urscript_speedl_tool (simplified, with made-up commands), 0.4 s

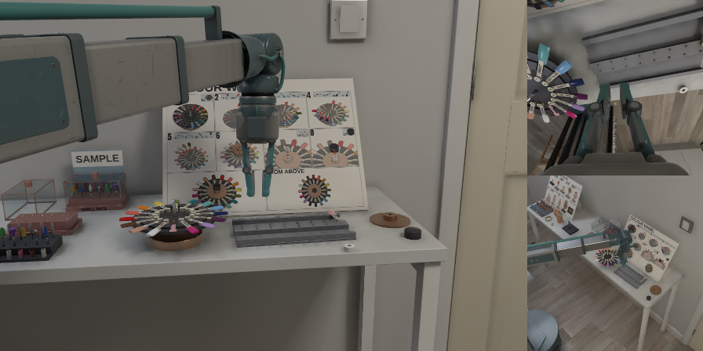R -12 230 808, -1 100 -7, 100 1 -5, 13. Base. Camera 323, 0 25 97, 100 1 0

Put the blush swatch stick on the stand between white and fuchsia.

speedl(in_tool([0.096, 0.233, 0.041, -0.02, 0.11, -0.30]), a=5)
rq_move(220)
set_base([0.000, 0.000, 0.000])
